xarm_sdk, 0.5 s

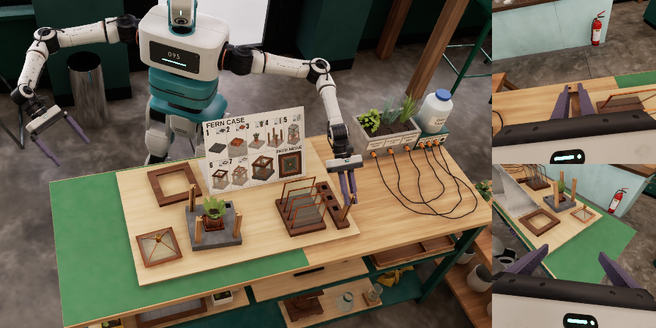R 564 -223 200, 20 76 -62, 97 -26 0, 128. L 366 796 161, 63 45 -63, 58 -81 0, 19. Base. Camera 1596 608 1600, -65 -12 -75, -30 95 11
right.set_servo_cartesian([563.9, -223.0, 200.5, -179.7, -51.7, 74.9])
right.set_gripper_position(847)
left.set_servo_cartesian([366.4, 796.0, 161.1, 179.9, -50.9, 35.7])
left.set_gripper_position(128)
base.move(0.0, 0.0, 0.0)

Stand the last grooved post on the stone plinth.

left.set_servo_cartesian([375.7, 793.5, 209.7, 180.0, -50.9, 34.2])
left.set_gripper_position(1)
